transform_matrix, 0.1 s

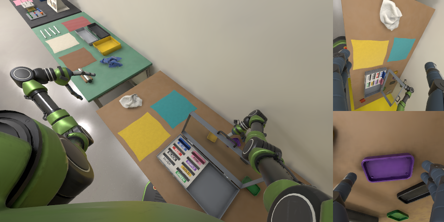R 520 -389 876, -21 -9 -97, 27 -96 3, 115, tips 0 -67 146, 12 65 147, -12 66 147. L 525 553 1229, 31 -45 -84, 78 -39 49, 126, tips 0 75 145, 12 -74 147, -12 -74 147. Base. Camera 102 14 1796, 52 10 -85, 19 -98 0
right matrix: 0.940 0.268 -0.212 0.520 0.254 -0.963 -0.089 -0.389 -0.228 0.029 -0.973 0.876; gripper: 0.115; thumb: 0.000 -0.067 0.146; index: 0.012 0.065 0.147; middle: -0.012 0.066 0.147
left matrix: 0.548 0.778 0.306 0.525 0.803 -0.388 -0.452 0.553 -0.233 0.494 -0.838 1.229; gripper: 0.126; thumb: 0.000 0.075 0.145; index: 0.012 -0.074 0.147; middle: -0.012 -0.074 0.147
base: 0.000 0.000 0.000

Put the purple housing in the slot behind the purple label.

right matrix: 0.940 0.268 -0.211 0.520 0.255 -0.963 -0.089 -0.390 -0.227 0.030 -0.973 0.863
